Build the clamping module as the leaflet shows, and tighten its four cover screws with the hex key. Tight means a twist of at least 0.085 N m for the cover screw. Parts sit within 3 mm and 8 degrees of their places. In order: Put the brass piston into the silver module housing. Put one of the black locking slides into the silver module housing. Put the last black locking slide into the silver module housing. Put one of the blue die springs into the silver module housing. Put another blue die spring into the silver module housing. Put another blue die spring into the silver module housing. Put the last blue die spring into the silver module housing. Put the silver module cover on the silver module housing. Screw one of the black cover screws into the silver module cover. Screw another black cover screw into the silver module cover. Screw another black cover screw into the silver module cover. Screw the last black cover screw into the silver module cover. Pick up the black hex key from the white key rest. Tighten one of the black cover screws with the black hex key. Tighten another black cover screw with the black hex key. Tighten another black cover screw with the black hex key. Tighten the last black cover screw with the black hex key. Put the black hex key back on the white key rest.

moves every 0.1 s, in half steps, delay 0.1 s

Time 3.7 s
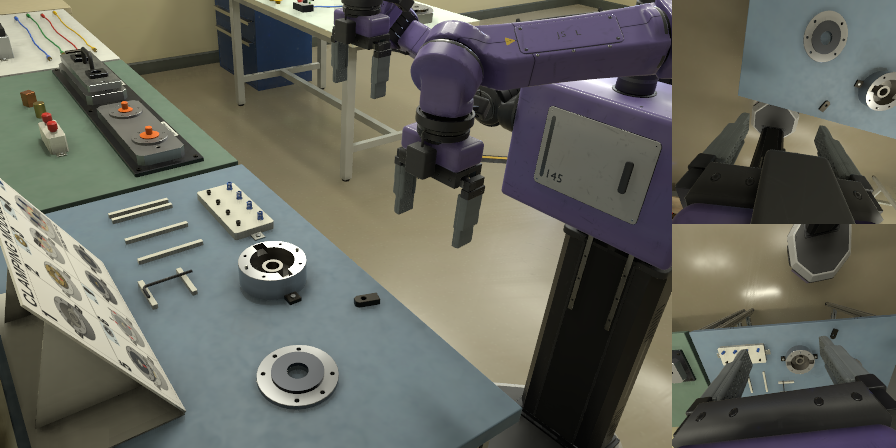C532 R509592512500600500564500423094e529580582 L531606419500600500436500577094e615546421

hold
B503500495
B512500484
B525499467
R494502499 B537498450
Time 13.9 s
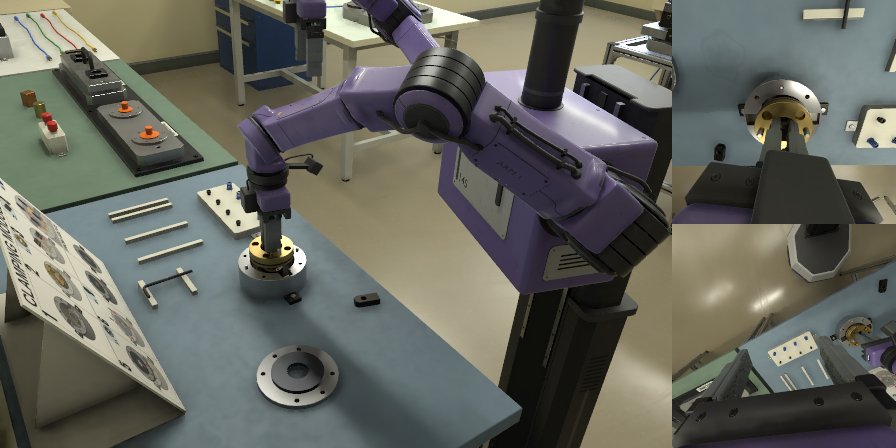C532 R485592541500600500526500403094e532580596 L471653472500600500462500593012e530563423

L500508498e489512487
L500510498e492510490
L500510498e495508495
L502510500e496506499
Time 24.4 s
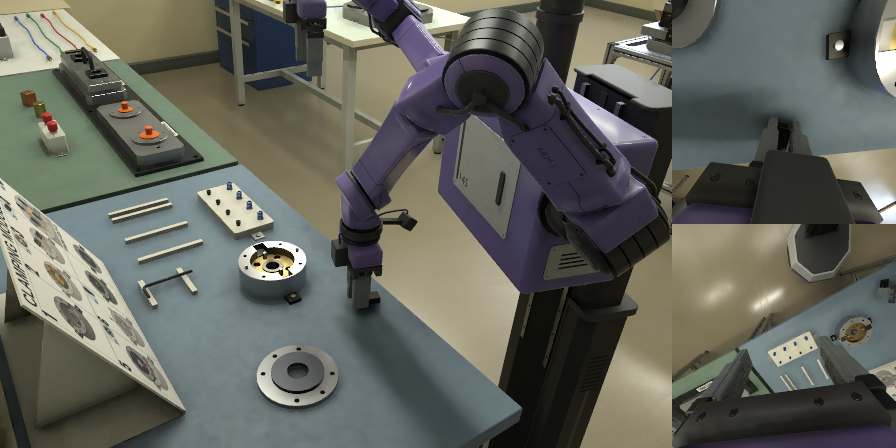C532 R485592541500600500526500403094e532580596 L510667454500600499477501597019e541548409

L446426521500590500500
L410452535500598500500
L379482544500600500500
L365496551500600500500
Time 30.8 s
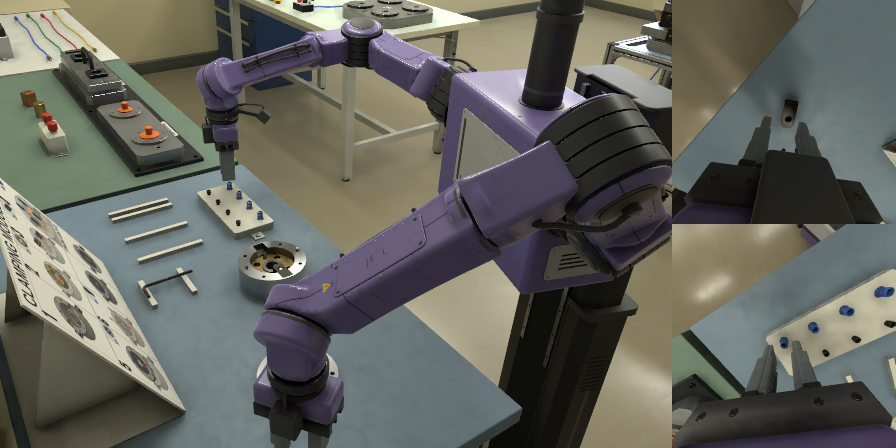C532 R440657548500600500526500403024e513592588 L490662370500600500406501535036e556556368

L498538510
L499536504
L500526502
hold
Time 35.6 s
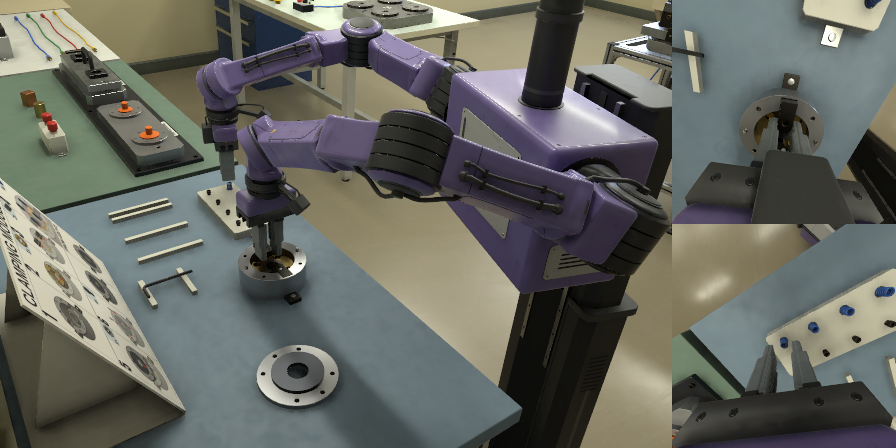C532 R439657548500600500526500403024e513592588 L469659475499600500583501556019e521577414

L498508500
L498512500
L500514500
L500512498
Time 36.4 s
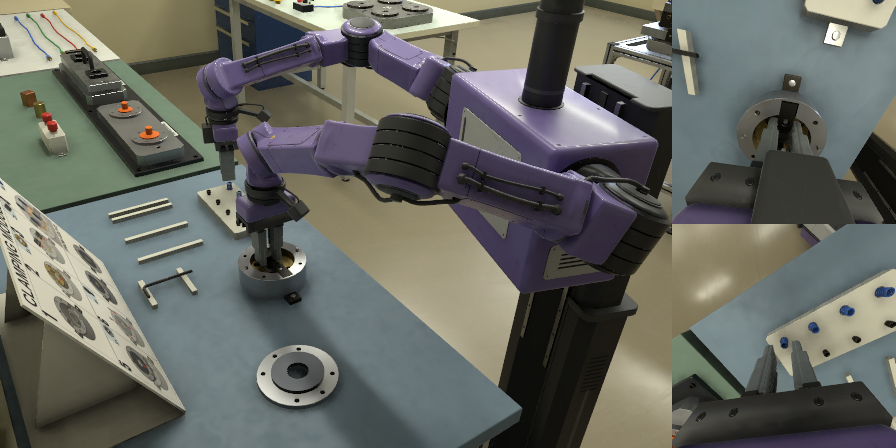C532 R440657548500600500526500403024e513592588 L469661474499600500583501556019e521579414

R500520498 L502498500500500500508
R500526500 L502490500
R500526500 L500478500
L500458500
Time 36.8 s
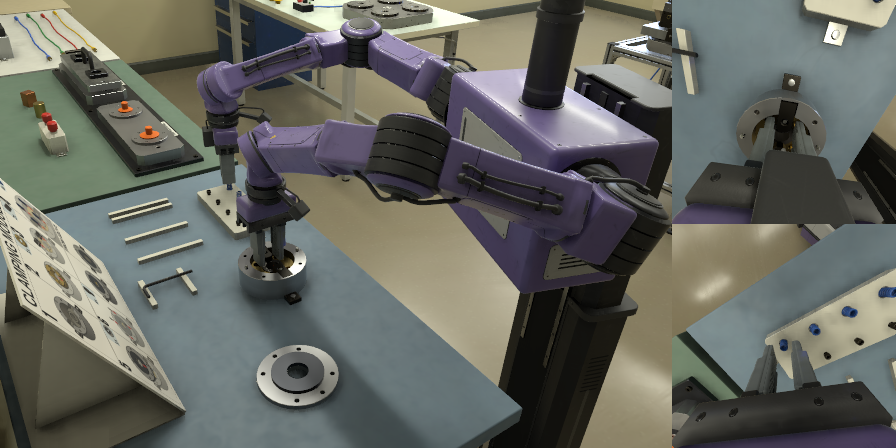C532 R440659548500600500526500403024e512592588 L469661474499600499583501556027e521579414

R502508500 L500442500e509476496
L500442500e507480497
R502500500 L500456498
L500474500
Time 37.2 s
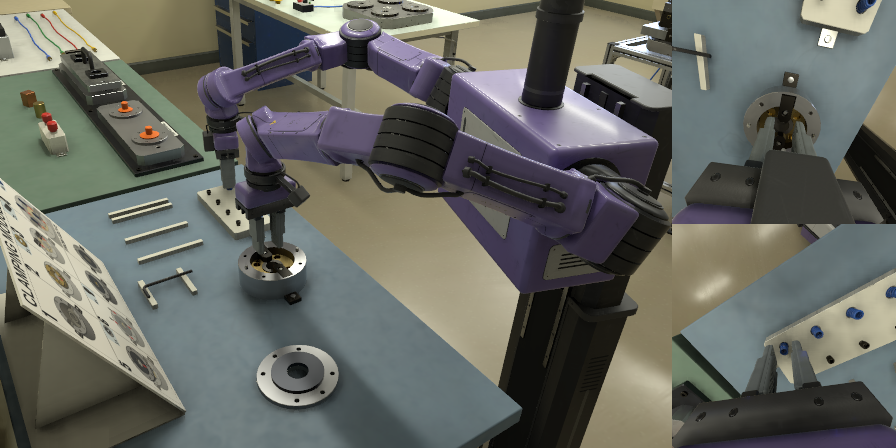C532 R440662548500600500526500403024e512593588 L469653474499600500583501556027e522575413

hold
hold
hold
R500500500500500500476
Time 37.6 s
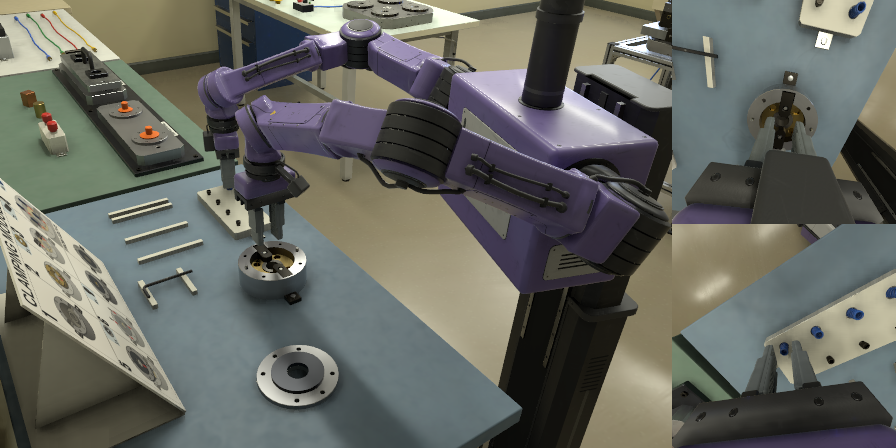C532 R440662548500600500526500403024e512593588 L469650474499600500583501556027e523574413

hold
hold
hold
R500496500 L501500496500500500540
R500480500 L506500481500500500540
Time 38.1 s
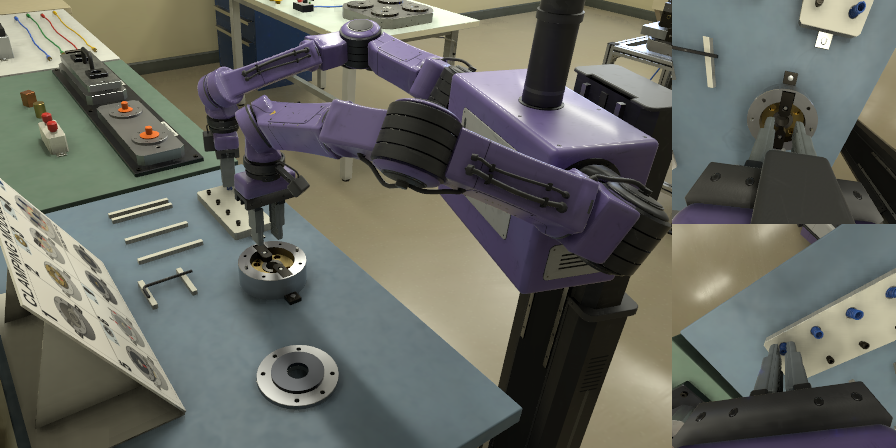C532 R440662548500600500526500403011e512593588 L469650474499600500583501556027e523574413

R501462494 L512502458500500500540
R512444466e500488498 L522504421500500500529
R527440426e492482490 L530506386
R540454388e480478479 L538506361e536476379
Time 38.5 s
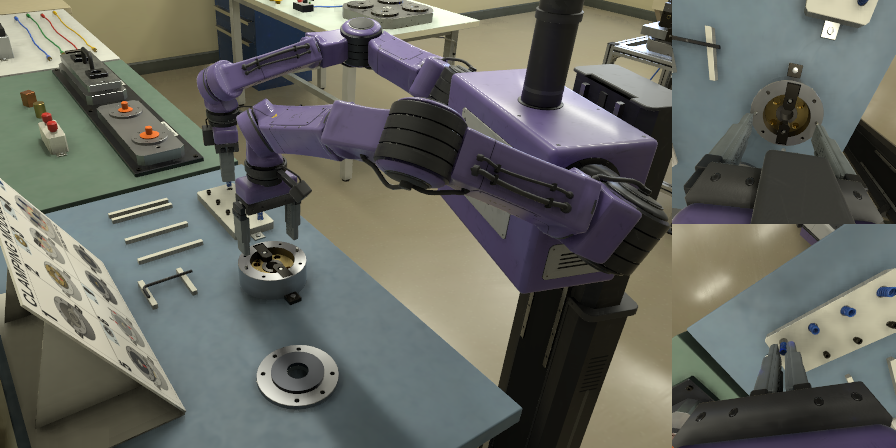C532 R440659548500600500526500403011e513592588 L470650471499600500583501556085e524572408

R548472363e469472466 L541506349e546482371
R552490352e461472456 L541508345e556488373
R555496348e457470447 L541508345e563494379
R555498350e453468438 L541508345e569500385
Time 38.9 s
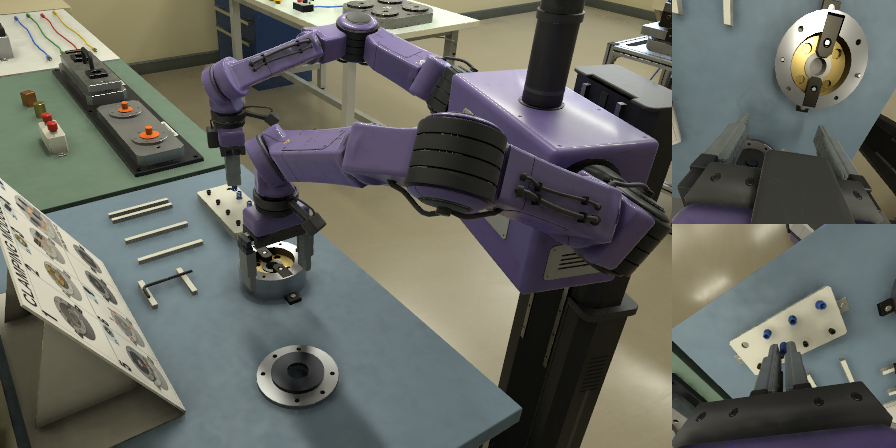C532 R447651527500600501526501403011e508588583 L477651446499600500583501556091e531568387

R555496350e451468427 L543510348e574508390
R555496348e451468417 L541522356e572518401
R555496348e452470407 L537534373e564526418
R555496348e456470398 L524546411e539528447
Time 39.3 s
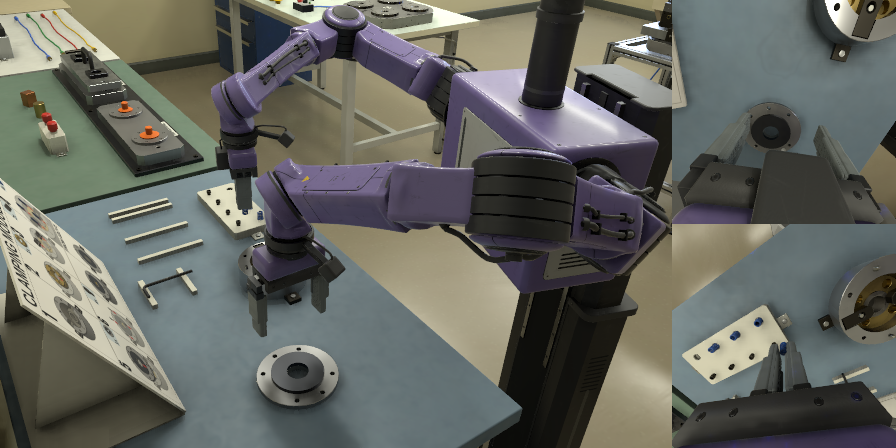C532 R456651502500600501526501403011e501582572 L484653421499600500583501556091e543569368

R553496350e459474390 L514550450e514526473
R551498356e464478387 L504538481e498518491
R549502368e472484391 L501520494498500500500
R535512399e480496415
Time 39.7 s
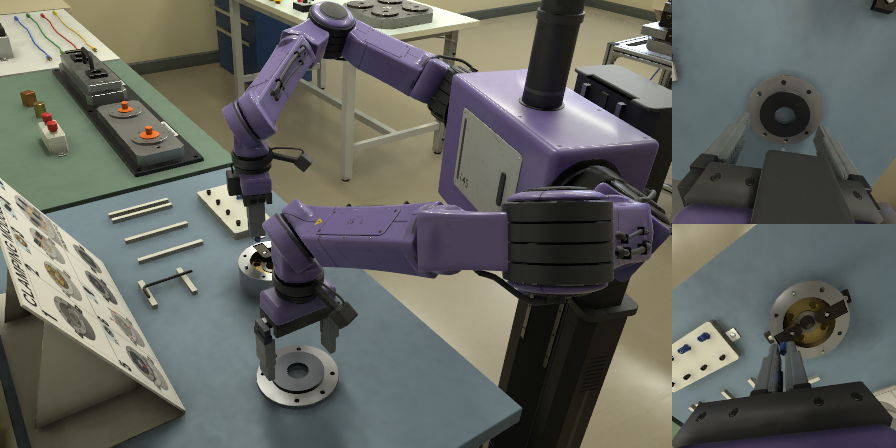C532 R465650477500600501526501403011e494578554 L487661409499600500583500556091e548573361

R523524435
R511524472
hold
hold
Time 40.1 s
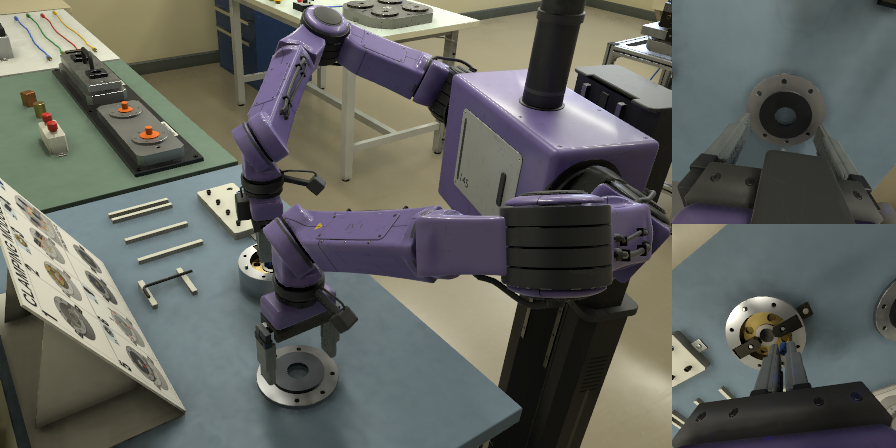C532 R470653464500600500526500403011e491577542 L487662409499600500583501556091e548574361

hold
hold
R500508498
R500516500
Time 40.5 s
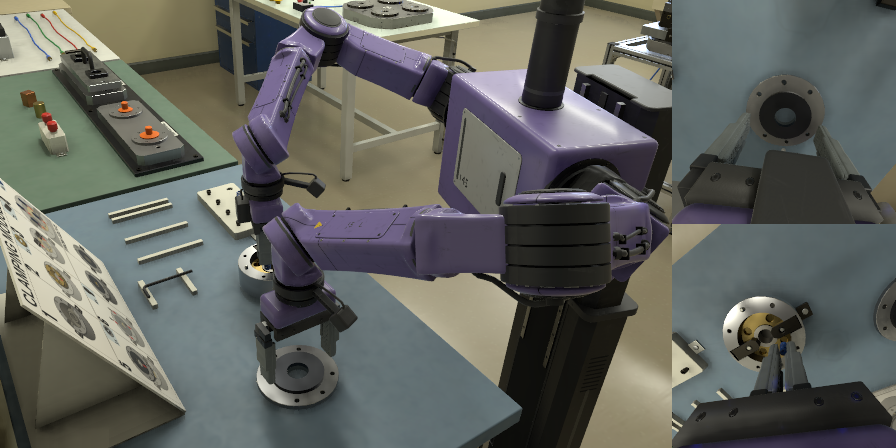C532 R470654464500600500526500403011e491578542 L487661409499600500583501556091e548574361

R500522500
R500522500
R500520500
R500516500
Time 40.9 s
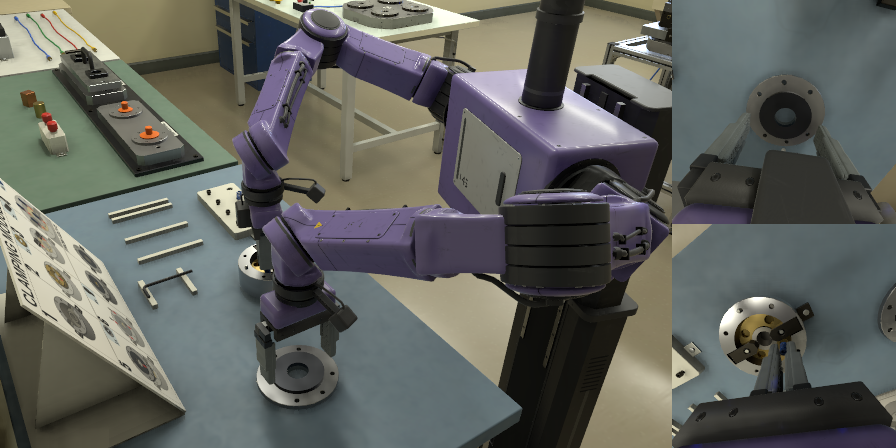C532 R470657464500600500526500403011e490579542 L487661409500600500583501556091e548574361

R500510500
hold
hold
hold
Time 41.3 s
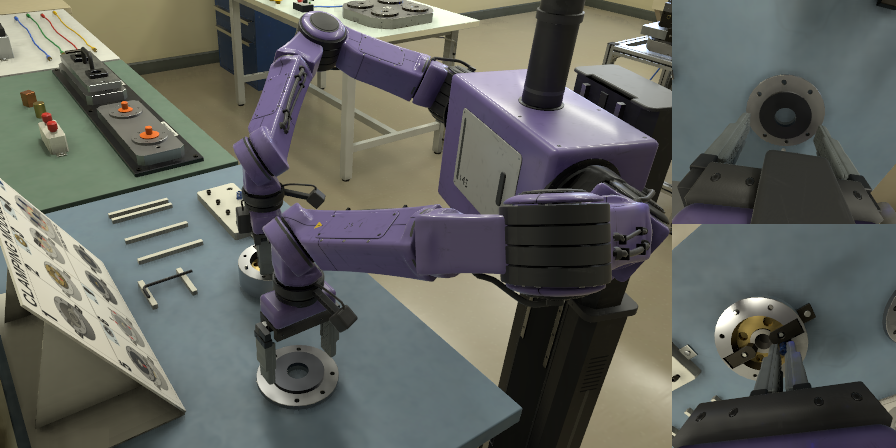C532 R470659464500600500526500403011e490579541 L487661409499600500583501556091e548574361

R500500500500500500514
R500500500500500500506
R500496500
R500482500
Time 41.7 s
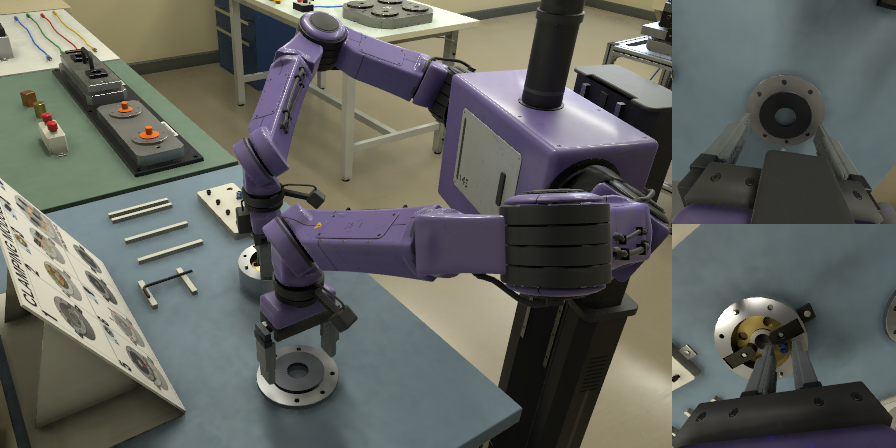C532 R470659464500600500526500403021e490580541 L487661409500600500583501556091e548574361

R499462506500500500507e506488512
R490452537e511486540
R479452575e519490570
R465468615e527500598
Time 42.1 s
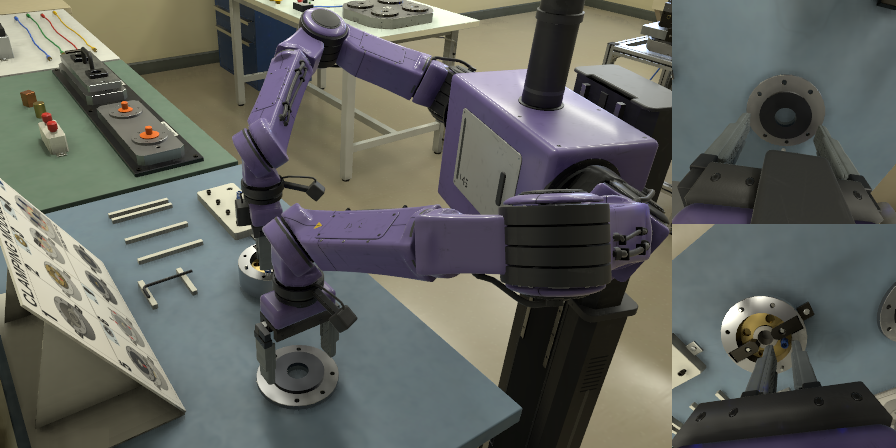C532 R470654465500600500526500403024e491578543 L487661409500600500583501556091e548574361

R458484638e534512612
R454498649e539522616
R453504651e544528611
R453506651e549530601
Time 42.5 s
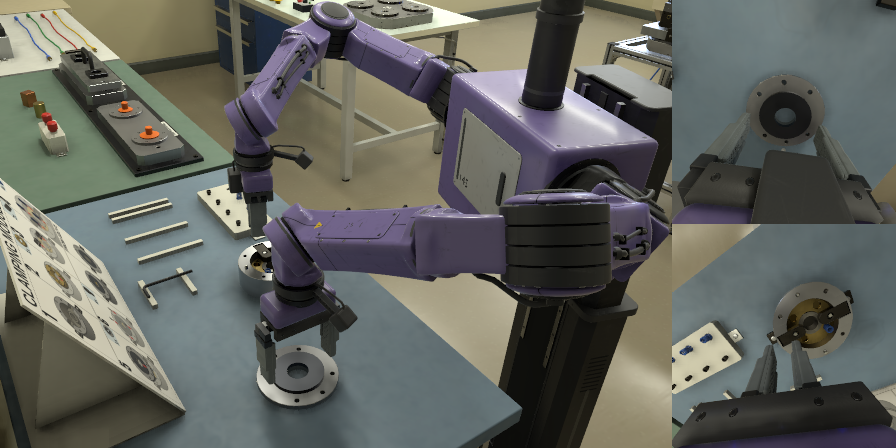C532 R463650485500600499526499403024e496579561 L487661409499600500583501556091e548574361

R455506652e552534594
R453504653e555534584
R452504655e553538574
R453504653
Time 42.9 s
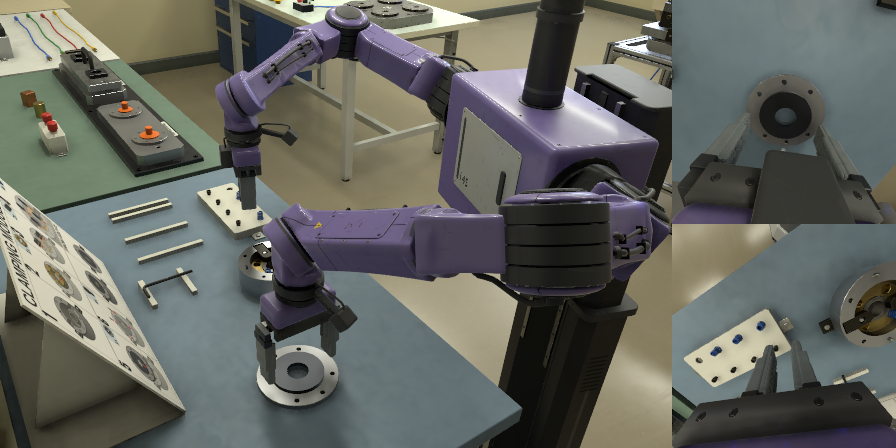C532 R455651510500600499526499403024e504584577 L487661409499600500583501556091e548574361

R456508646
R467528609
R480552571 L500500500
R490562533
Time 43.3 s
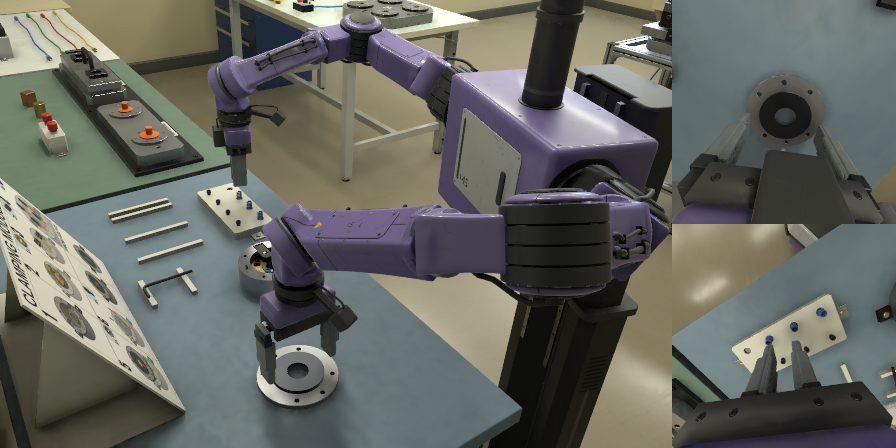C532 R448652533500600499526499403024e512590587 L487661409499600500583501556091e548574361

R495554511
R499534504
hold
hold
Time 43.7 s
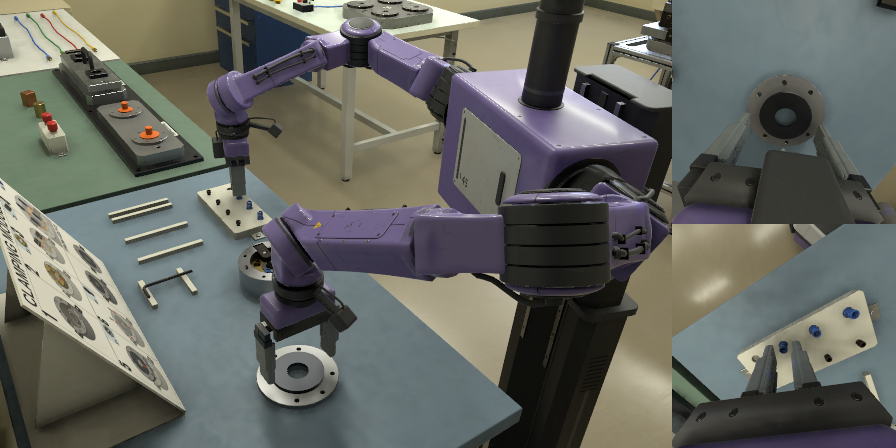C532 R447661537501600500526500403024e512592587 L487662409500600500583501556091e548574361

hold
hold
R500500500500500500476
hold
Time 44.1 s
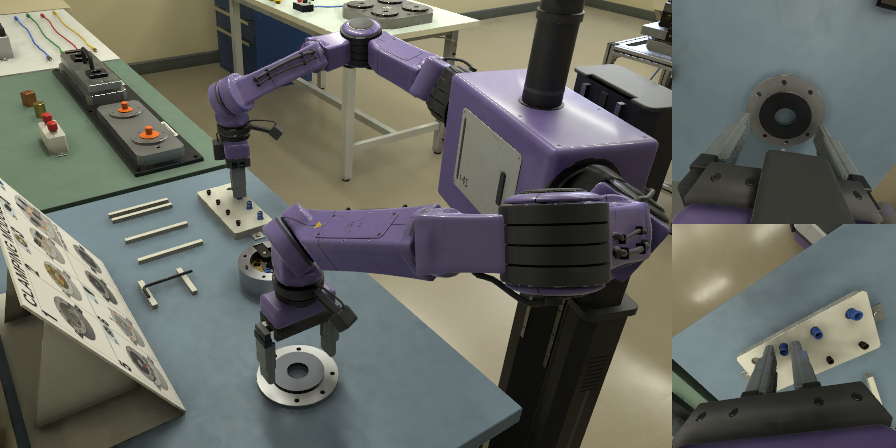C532 R447662537500600500526500403024e512592588 L487662409500600500583501556091e548574361

R500500500
hold
R500498500
R500482500
R501462494
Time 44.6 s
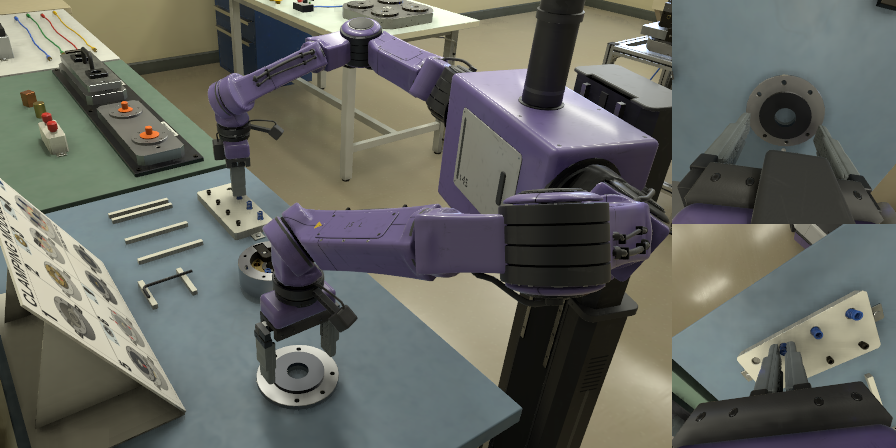C532 R447662537500600500526500403011e512592588 L487661409500600500583501556091e548574361

R516444467
R532440433e491480488
R548454396e477476474
R560474372e466472461
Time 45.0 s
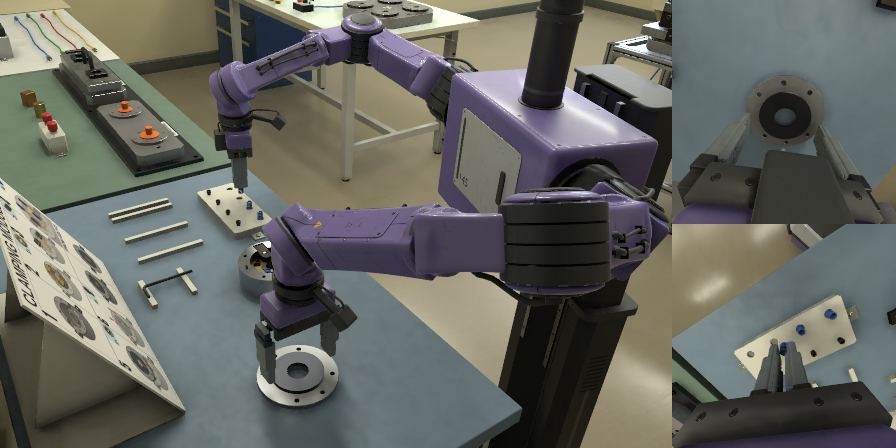C532 R450653531500600500526500403011e512590587 L487661409500600499583501556091e548574361

R565490361e458466449
R567496357e454464440
R567496357e451462427
R567494357e451464419
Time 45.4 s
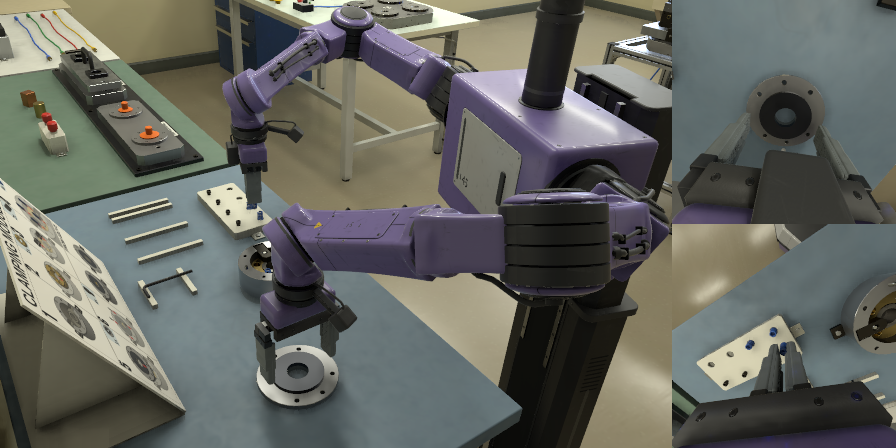C532 R460651509500600501526501403011e506585580 L487662409500600500583501556091e548574361

R568496355e451464409
R568496355e453466399
R567498361e459470394
R562500373e466476398
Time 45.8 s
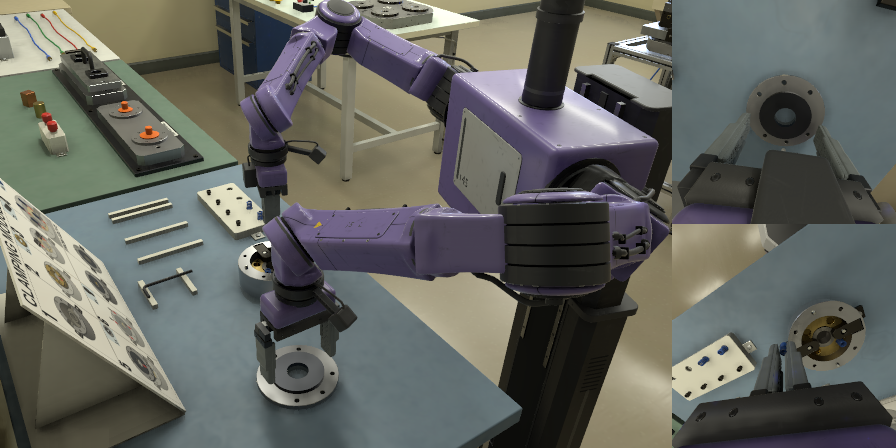C532 R471650485500600501526501403011e498578565 L487661409500600499583501556091e548574361

R546512406e475490420
R528524439
R512524474
R502514490
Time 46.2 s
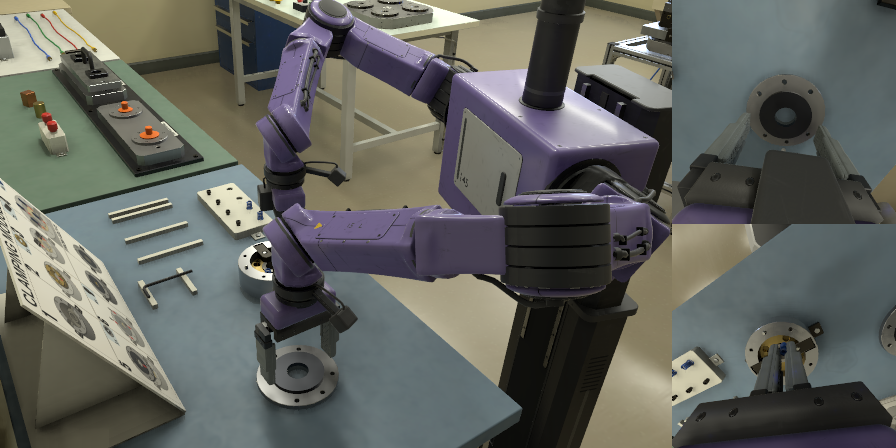C532 R479653470500600501526501403011e493575550 L487662409499600500583501556091e548574361

hold
hold
hold
R502508500
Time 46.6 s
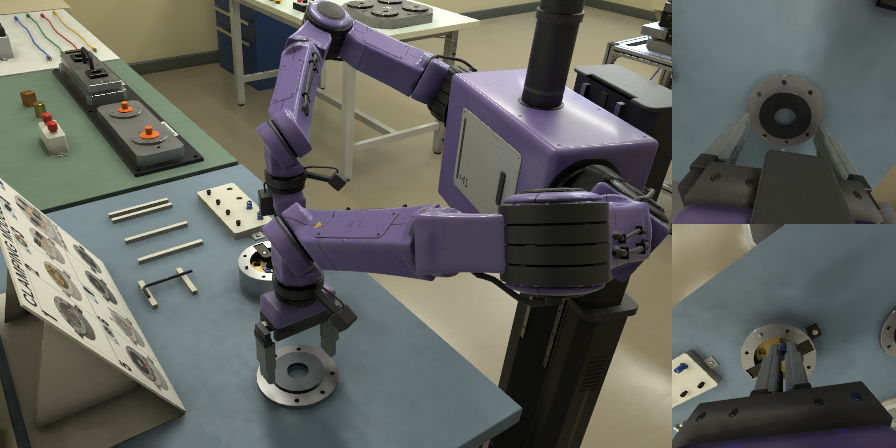C532 R479654469500600500526500403011e493576549 L487661409499600500583501556091e548574361

R502518502
R502524502
R500522502
R500518500
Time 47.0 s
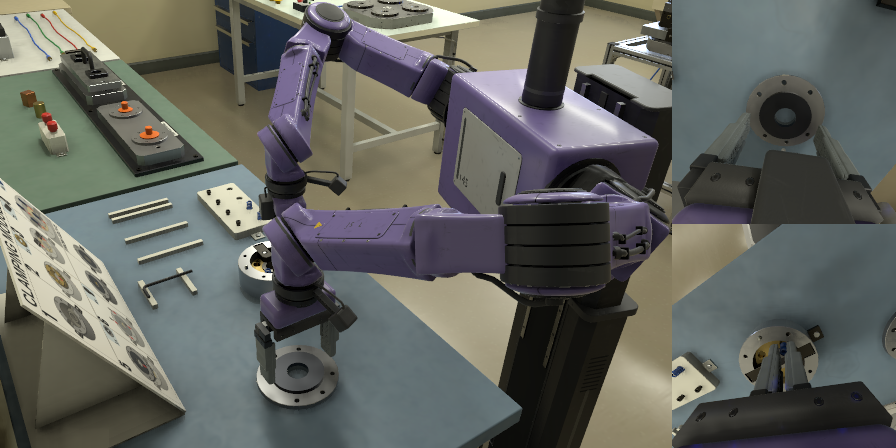C532 R479656470500600500526500403011e492577549 L487661409500600500583501556091e548574361

R500516500
hold
R500506500
hold
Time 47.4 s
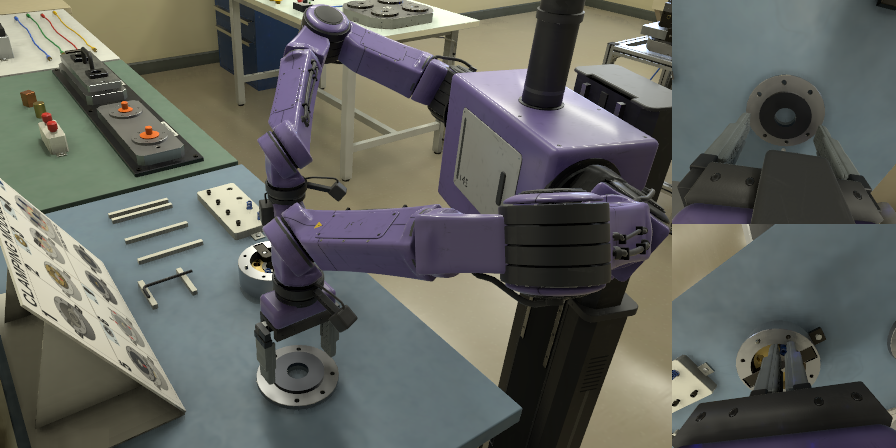C532 R479659470500600500526500403011e492578549 L487661409499600500583501556091e548574361

hold
hold
R500500500500500500515
R500500500500500500506
hold
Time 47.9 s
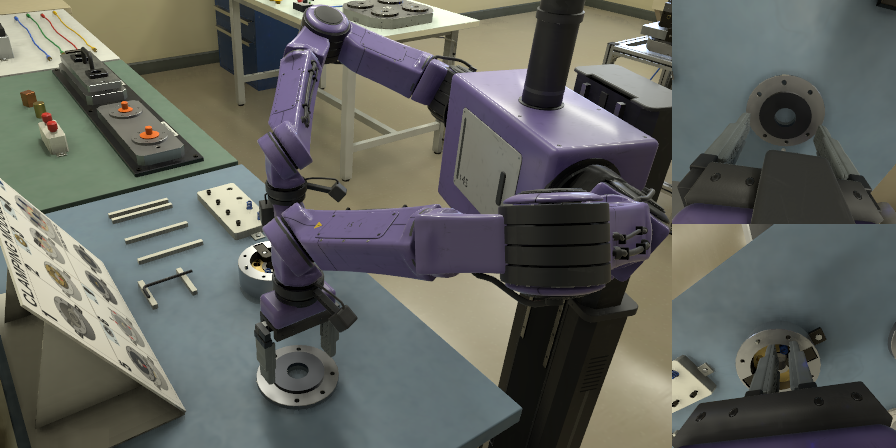C532 R479659470500600500526500403025e492578548 L487661409499600500583501556091e548574361

hold
R500496500
R500482500e503496505
R499464506500500500507e508490512
R486452534e516488538
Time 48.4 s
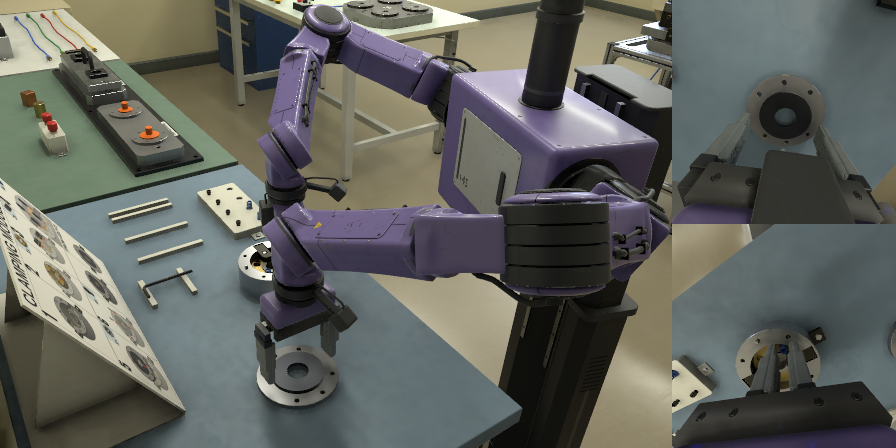C532 R479658470500600500526500403017e492578549 L487662409500600500583501556091e548574361

R472452569e526492567
R453466606e534506594
R446486629e540520605
R439498640e545532607
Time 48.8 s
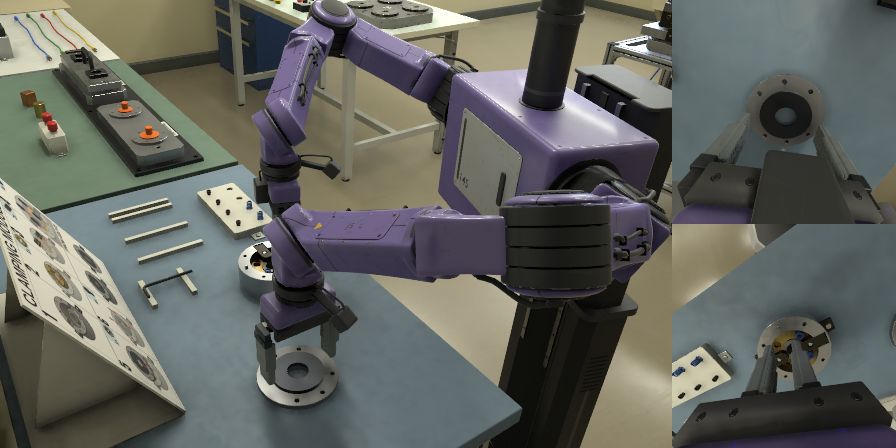C532 R475651478500600500526500403024e495577558 L487662409499600500583501556091e548574361

R438504644e549536599
R438506644e553538592
R438506644e553540582
R438506644
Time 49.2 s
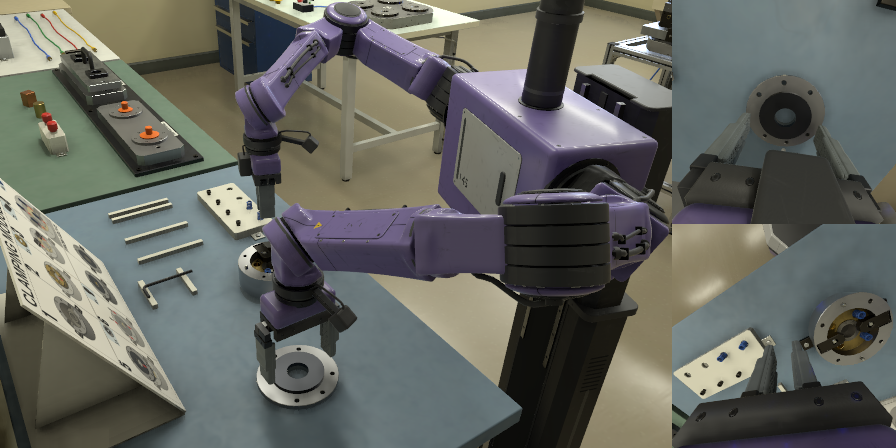C532 R466651498500600499526499403024e503582575 L487662409500600500583501556091e548574361

R440510636
R456530603
R473552564
R487560528
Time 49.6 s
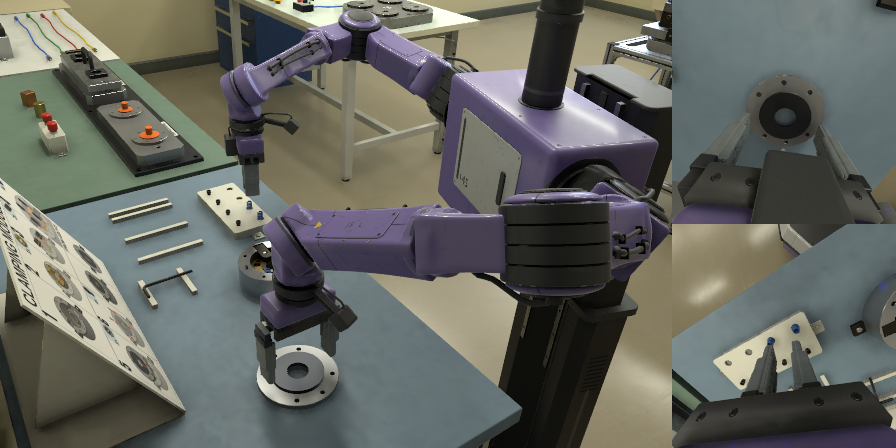C532 R455652523500600499526499403024e511588586 L487661409499600500583501556091e548574361

R496554509
R498534502
R500516500
hold
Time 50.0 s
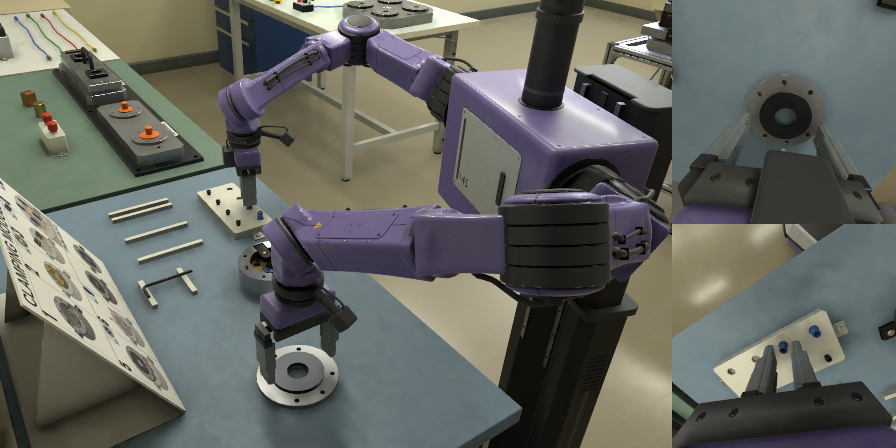C532 R454661527501600500526500403024e511591586 L487662409500600500583501556091e548574361

hold
R500500500500500500476
hold
hold
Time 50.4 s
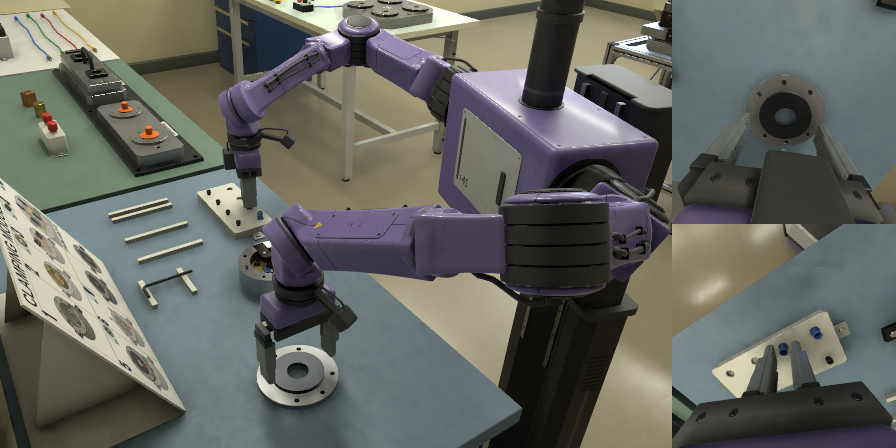C532 R454662527500600500526500403011e511591586 L487661409499600500583501556091e548574361

hold
R500498500
R500484500
R501466496
R506446473e495486493
R511438441
